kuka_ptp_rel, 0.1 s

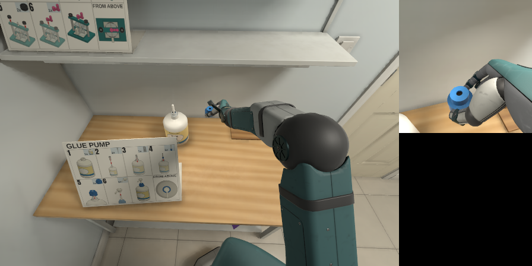R joints -44 38 96 -10 59, 548 517 202, -1 71 -71, 100 1 0, 26, tips 15 17 124, 15 73 125, 6 44 63. Torso joints 581. Base. Head 34 50. Camera 4 216 779, 53 36 -77, 56 -83 0

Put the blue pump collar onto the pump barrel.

PTP_REL {A1 -1.63, A2 -0.44, A3 -1.55, A4 2.02, A5 -0.08}
GRIP(11.4)
